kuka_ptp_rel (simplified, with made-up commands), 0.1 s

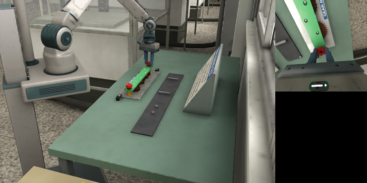R joints -37 49 -38 102 41 45 123, 571 88 70, 0 0 -100, -57 82 0, 27. Torso joints 594. Base. Camera -75 -1343 632, 34 84 -43, 93 -37 0

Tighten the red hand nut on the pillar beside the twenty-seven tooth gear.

PTP_REL {A1 0.43, A2 -0.32, A3 0.68, A4 0.07, A5 -0.72, A6 -0.34, A7 -2.48}
GRIP(43.0)
